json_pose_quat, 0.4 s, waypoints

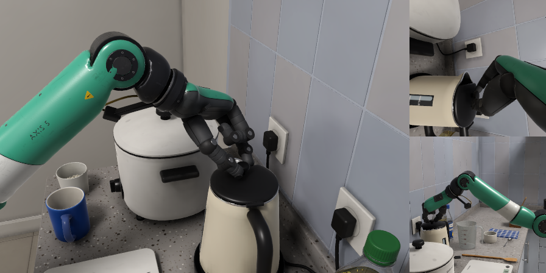R 663 -476 246, -5 -63 -77, 99 -10 3, 7, tips 22 40 153, 24 79 155, 9 56 80. Camera 179 -668 594, 76 41 -50, 48 -88 0
{"arm": {"position": [0.663, -0.476, 0.246], "rotation": [0.235, 0.702, 0.627, -0.243], "gripper": 0.007, "thumb": [0.022, 0.040, 0.153], "index": [0.024, 0.079, 0.155], "middle": [0.009, 0.056, 0.080]}}

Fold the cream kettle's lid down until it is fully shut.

{"arm": {"position": [0.664, -0.475, 0.244], "rotation": [0.231, 0.698, 0.629, -0.253], "gripper": 0.000, "thumb": [0.021, 0.041, 0.152], "index": [0.024, 0.076, 0.154], "middle": [0.009, 0.056, 0.079]}}
